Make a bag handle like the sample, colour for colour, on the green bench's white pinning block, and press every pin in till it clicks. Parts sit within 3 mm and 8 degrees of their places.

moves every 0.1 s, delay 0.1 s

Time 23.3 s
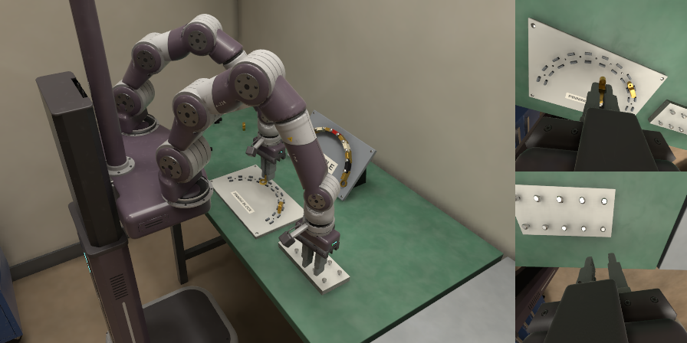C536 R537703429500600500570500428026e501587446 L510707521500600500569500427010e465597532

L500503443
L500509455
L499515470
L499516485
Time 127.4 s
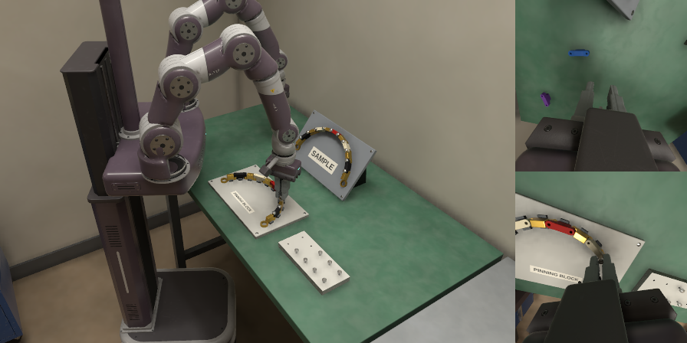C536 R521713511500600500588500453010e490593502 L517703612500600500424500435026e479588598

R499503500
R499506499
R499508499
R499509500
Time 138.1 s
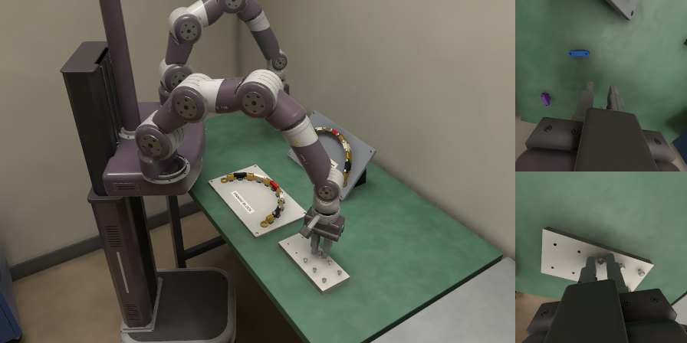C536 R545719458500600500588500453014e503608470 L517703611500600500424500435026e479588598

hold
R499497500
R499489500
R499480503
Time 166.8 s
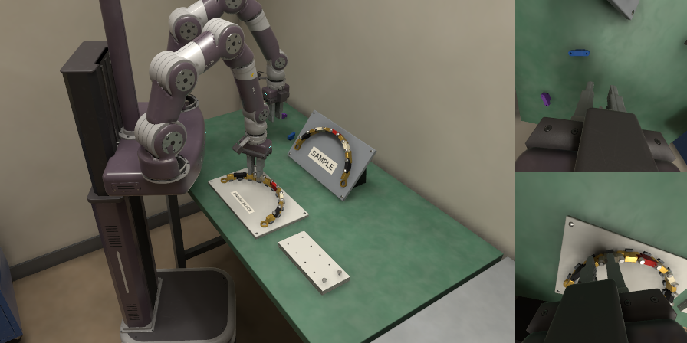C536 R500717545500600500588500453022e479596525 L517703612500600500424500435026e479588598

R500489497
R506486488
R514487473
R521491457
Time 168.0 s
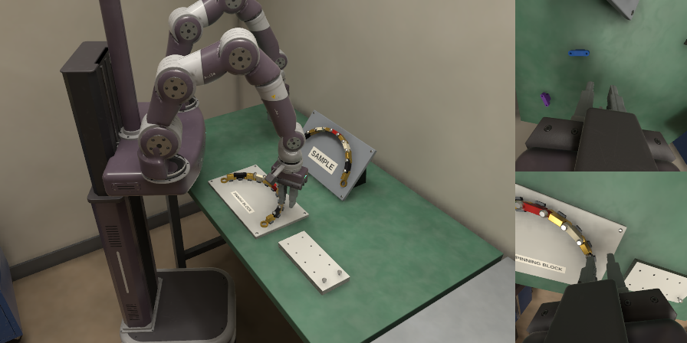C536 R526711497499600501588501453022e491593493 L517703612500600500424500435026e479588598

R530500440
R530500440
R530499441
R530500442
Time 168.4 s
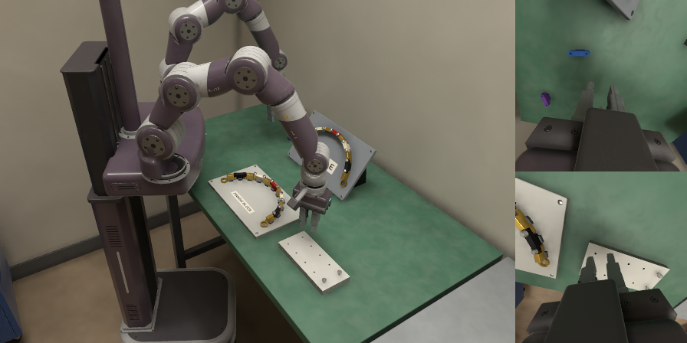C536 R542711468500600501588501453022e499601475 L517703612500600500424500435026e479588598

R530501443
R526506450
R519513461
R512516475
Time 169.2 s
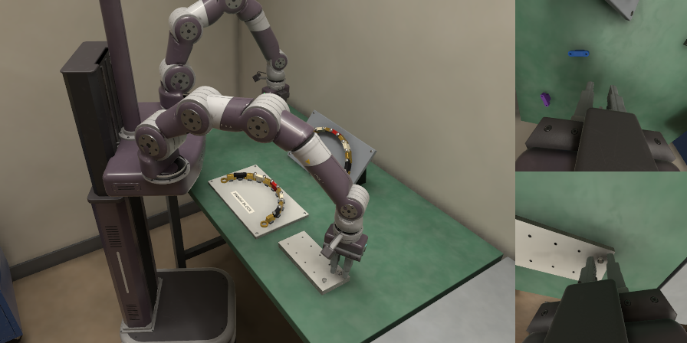C536 R556719441500600500588500453022e506618461 L517703611500600500424500435026e479588598

hold
hold
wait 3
R500499501
hold
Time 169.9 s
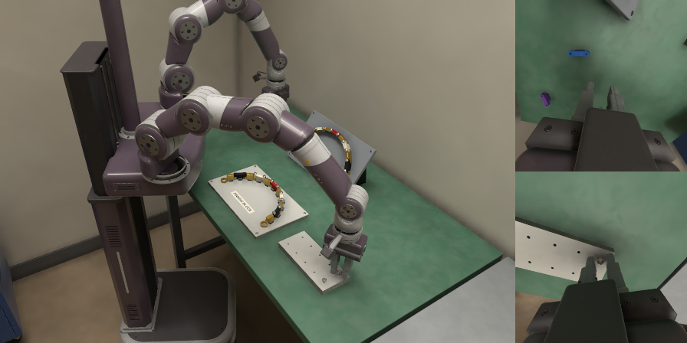C536 R557719441500600500588500453022e506618461 L517703611500600500424500435026e479588598

hold
hold
R498499500500500500478
hold
hold
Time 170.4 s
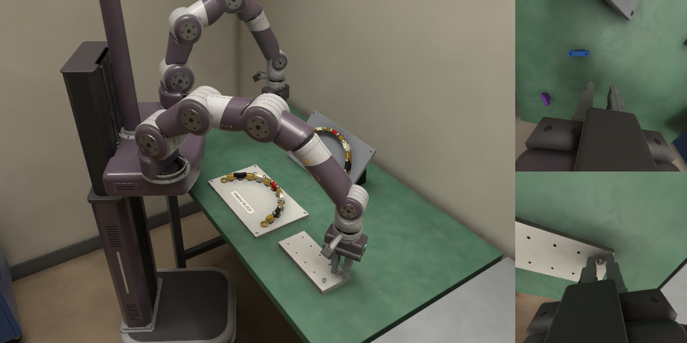C536 R556719441500600500588500453010e506618461 L517703611500600500424500435026e479588598

hold
R500494500
R500486500
R496476506
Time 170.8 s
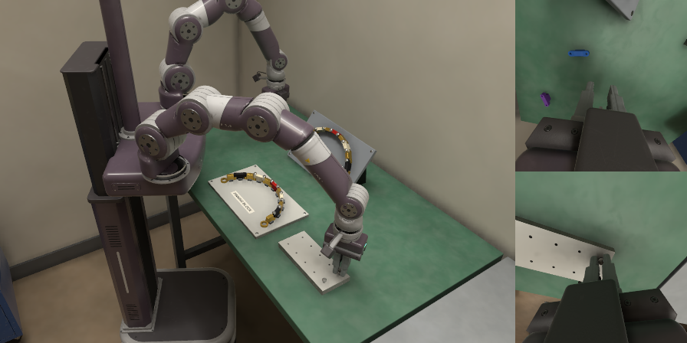C536 R557716441500600500588500453010e505616461 L517703611500600500424500435026e479588598

R490469516
R481472530
R473482543
R468492552
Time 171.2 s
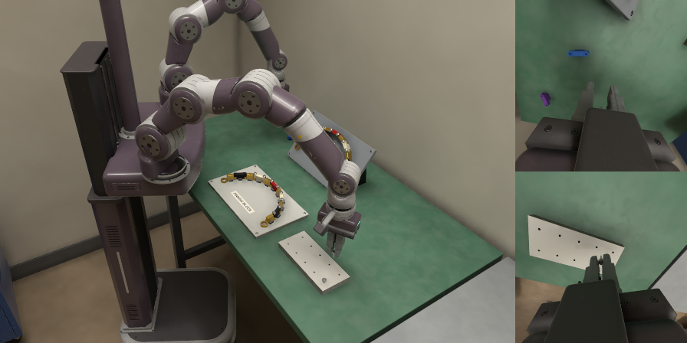C536 R549706453501600499588499453010e499602469 L517703611500600500424500435026e479588598

R466497555
R466499555
R466500555
R466500554
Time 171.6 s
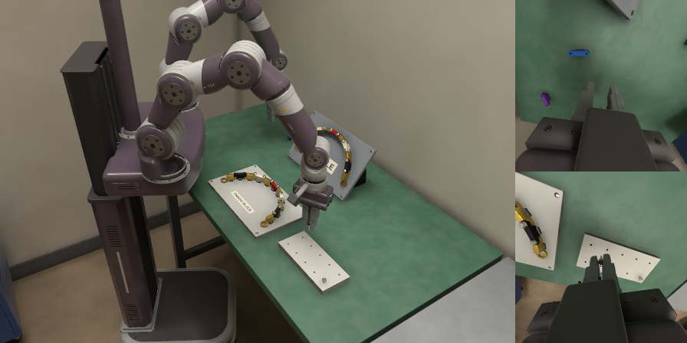C536 R535706477501600499588499453010e492593482 L517703612500600500424500435026e479588598

R466499554
R466499554
R465500555
R465500555
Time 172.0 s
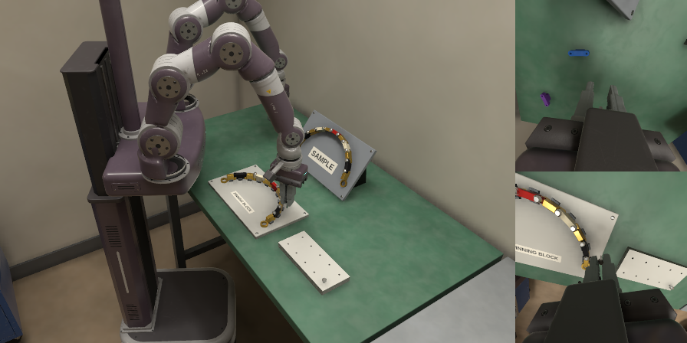C536 R522705497501600499588499453010e486589492 L517703612500600500424500435026e479588598

R466499554
R466500553
R466500554
R467500553
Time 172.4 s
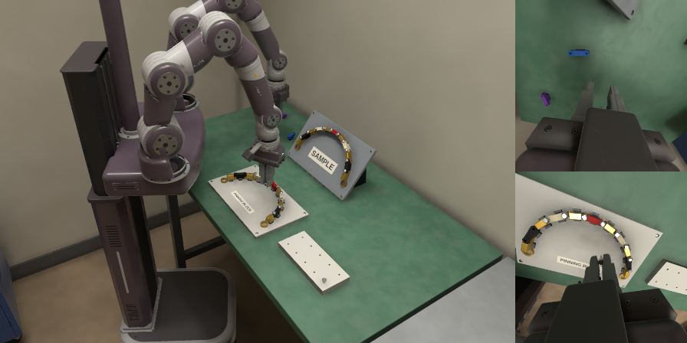C536 R507706521501600498588499453010e478587505 L517703612500600500424500435026e479588598

R467501552
R471503546
R476506536
R484509524
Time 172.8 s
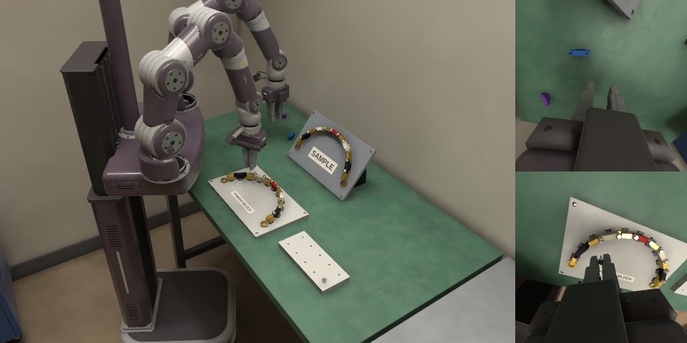C536 R493707543500600499588499453010e470588520 L517703612500600500424500435026e479588598

R492511511
R497509502501500500500
hold
hold
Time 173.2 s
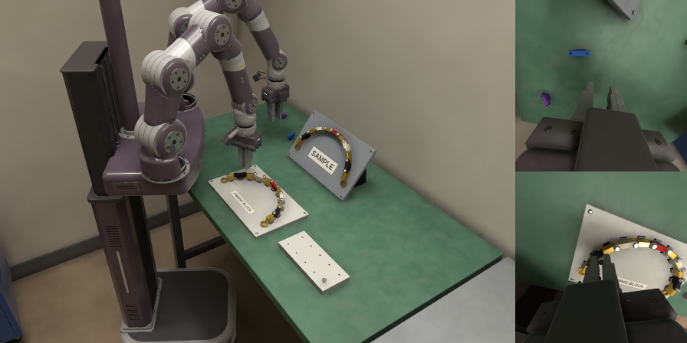C536 R491711546500600500588500453010e471591523 L517703612500600500424500435026e479588598

hold
R499500500
hold
R500501499
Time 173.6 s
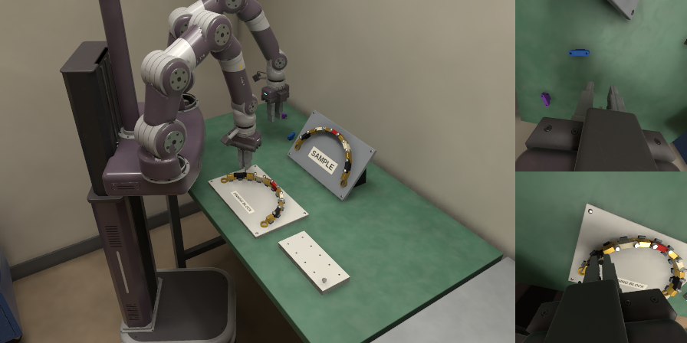C536 R491711546500600500588500453010e471591524 L517703612500600500424500435026e479588598

R500503499
R499504499
R499505499
hold
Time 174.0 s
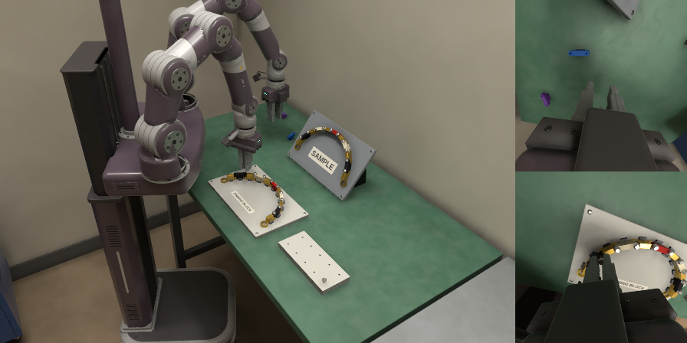C536 R492712546500600500588500453010e472592524 L517703612500600500424500435026e479588598

hold
hold
R499501499
R499498499
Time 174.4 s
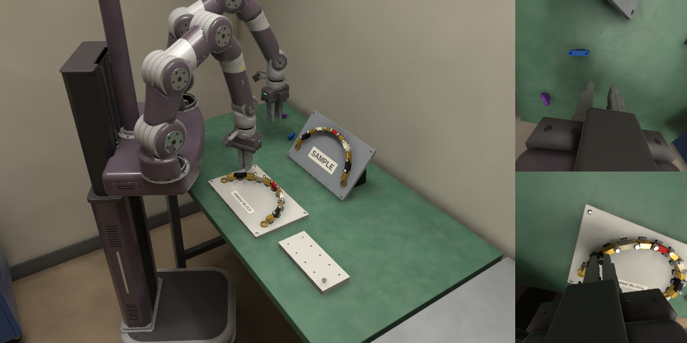C536 R492712546500600500588500453010e472592524 L517703612500600500424500435026e479588598

R498497499
R498497499
hold
hold
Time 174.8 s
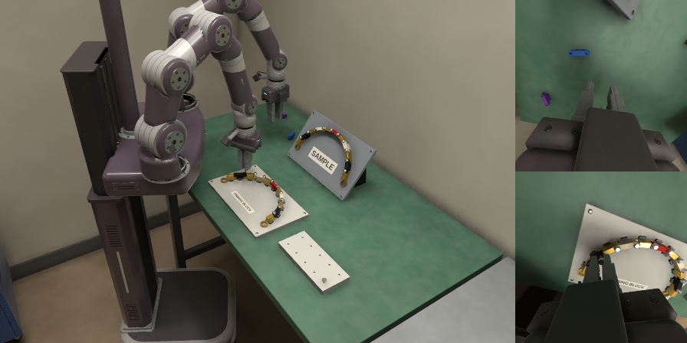C536 R491711546500600500588500453010e471591524 L517703612500600500424500435026e479588598

R499499499
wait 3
R499500498
hold
R498499498
hold
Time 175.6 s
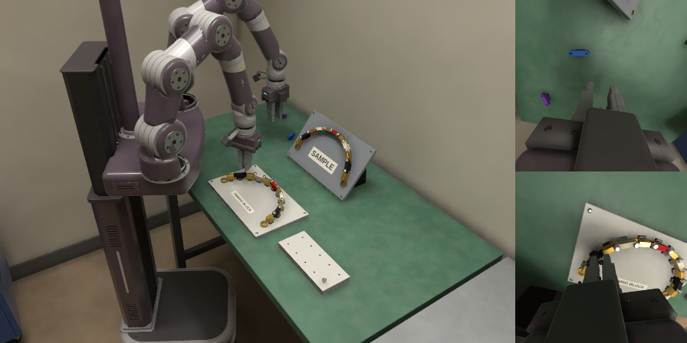C536 R491712546500600500588500453010e471591524 L517703612500600500424500435026e479588598

R499499499
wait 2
R500500500
R500502501
R499504500
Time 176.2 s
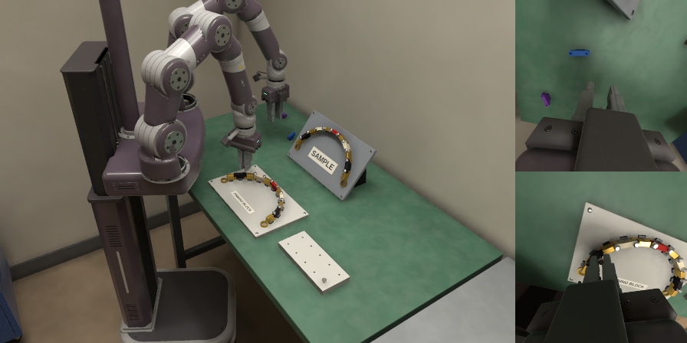C536 R491712546500600500588500453010e472591524 L517703612500600500424500435026e479588598

R499504499
hold
hold
hold
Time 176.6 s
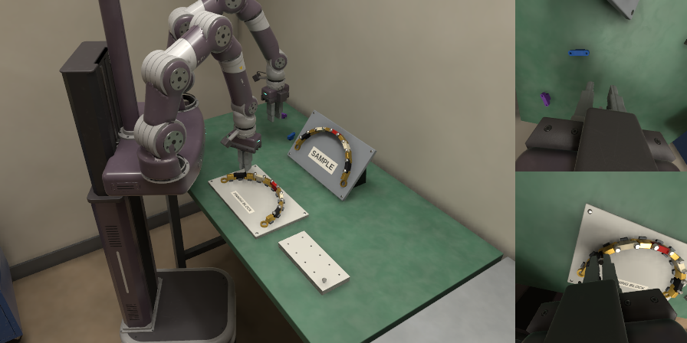C536 R491712546500600500588500453010e472592524 L517703612500600500424500435026e479588598

R499500499
R499498499
R498497499
R498497499
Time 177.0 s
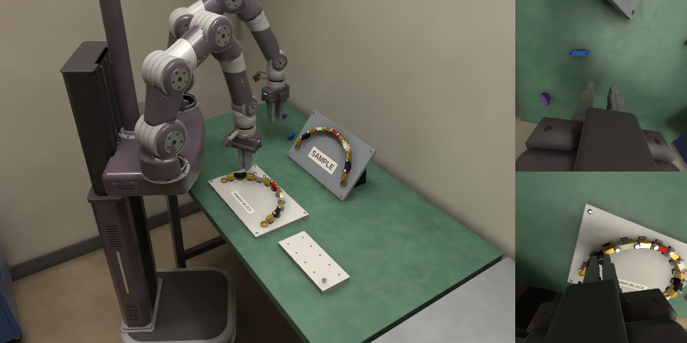C536 R491712546500600500588500453010e471591524 L517703612500600500424500435026e479588598

hold
R499498499
hold
hold
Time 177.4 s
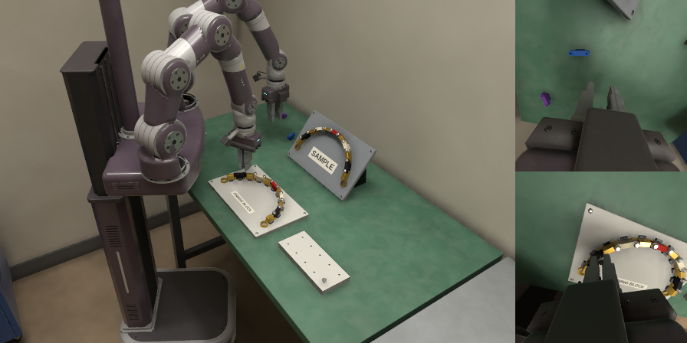C536 R491711546500600500588500453010e471591524 L517703612500600500424500435026e479588598

R499501499
R498502499
R498503499
R499504499
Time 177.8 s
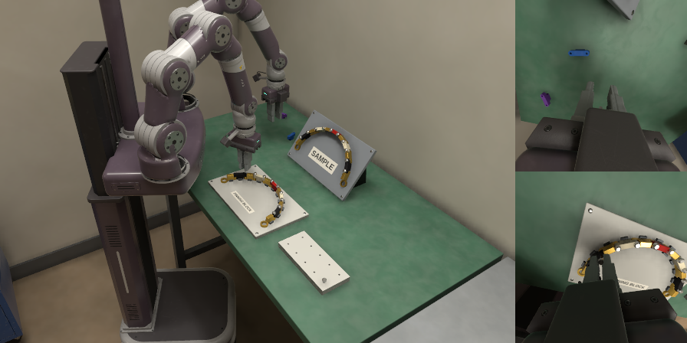C536 R491712546500600500588500453010e471591524 L517703612500600500424500435026e479588598

R499503499
hold
hold
R499503499
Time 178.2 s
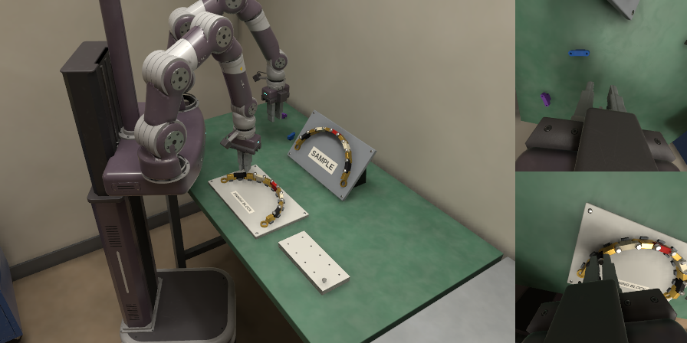C536 R491713546500600500588500453010e472592524 L517703612500600500424500435026e479588598

R499506499
R499508499
R499509499
R499509499
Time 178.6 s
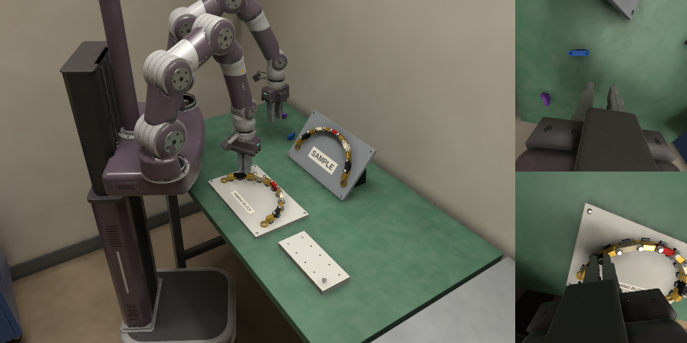C536 R491716546500600500588500453010e473594526 L517703612500600500424500435026e479588598

R499510499
R499508499
hold
R499504499
R499501499
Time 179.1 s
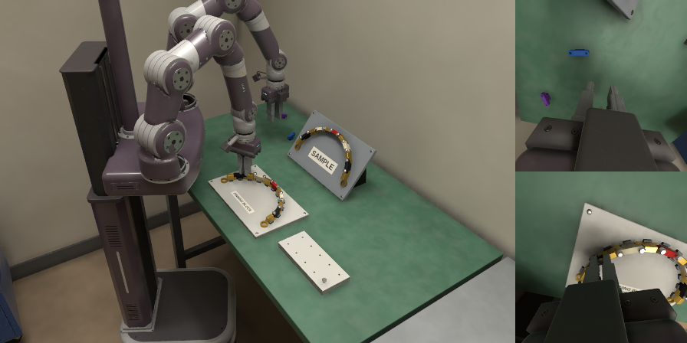C536 R491717546500600500588500453010e474595526 L517703612500600500424500435026e479588598

R499500499
hold
hold
R499500499500500500514
R499500499500500500512
